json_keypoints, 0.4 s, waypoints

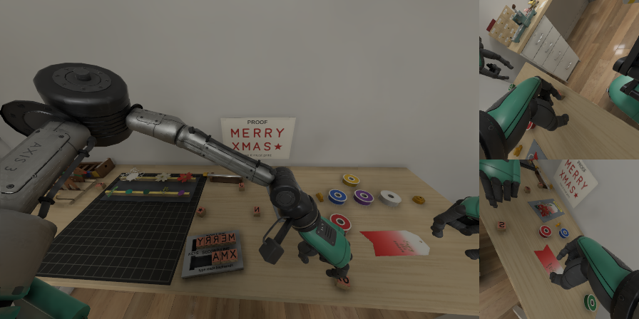R 423 -328 138, 1 0 -100, 70 71 0, 18, tips 15 24 124, 16 70 126, 6 44 74, -10 40 66, -22 39 60. L 335 -80 69, 9 -1 -100, 23 97 1, 22, tips 15 -21 124, 16 -72 126, 6 -44 74, -10 -40 66, -21 -39 59. Base. Head 17 29. Camera 139 26 472, 78 26 -57, 29 -95 -4
{"right": {"points": [422.3, -327.7, 257.6, 410.0, -341.6, 137.5, 436.7, -314.6, 137.7], "thumb": [15.2, 24.0, 124.5], "index": [15.6, 70.4, 125.6], "middle": [6.5, 43.6, 73.8], "ring": [-9.8, 40.2, 66.0], "little": [-21.6, 39.0, 59.5]}, "left": {"points": [324.6, -78.9, 188.8, 339.7, -59.9, 69.5, 330.1, -100.4, 69.1], "thumb": [14.8, -21.3, 124.4], "index": [15.5, -72.5, 125.8], "middle": [6.1, -43.5, 74.3], "ring": [-9.9, -40.0, 65.8], "little": [-21.5, -38.8, 59.3]}, "base": [0.0, 0.0, 0.000], "head": [0.301, 0.499]}

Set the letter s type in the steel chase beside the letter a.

{"right": {"points": [422.7, -327.4, 257.6, 410.0, -341.3, 137.5, 437.1, -314.3, 137.6], "thumb": [15.0, 23.8, 124.5], "index": [15.5, 69.3, 125.6], "middle": [6.2, 43.8, 73.8], "ring": [-9.9, 40.2, 65.7], "little": [-21.4, 38.9, 59.6]}, "left": {"points": [343.7, -145.2, 178.2, 346.3, -123.6, 58.4, 343.0, -165.2, 58.1], "thumb": [14.9, -21.2, 124.4], "index": [15.5, -72.2, 125.8], "middle": [6.0, -43.7, 74.5], "ring": [-10.0, -40.1, 64.9], "little": [-21.2, -38.8, 59.4]}, "base": [-0.1, 0.1, 0.000]}
